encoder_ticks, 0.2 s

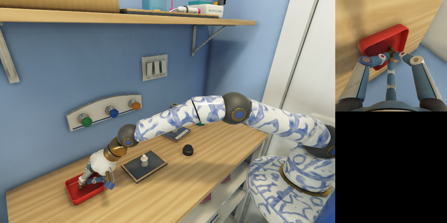R joints -59 64 2 50 -4 25 3, 458 689 48, 34 57 -75, 38 65 67, 10, tips 0 -12 146, 12 7 146, -12 6 146. Torso joints 502. Camera -77 687 552, 76 -47 -45, -52 -85 2
1375,2771,2072,2614,2003,2333,2078,10,0,-12,146,12,7,146,-12,6,146,502

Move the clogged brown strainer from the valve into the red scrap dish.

1374,2773,2072,2610,2003,2335,2079,12,0,-14,146,14,7,146,-13,7,146,502
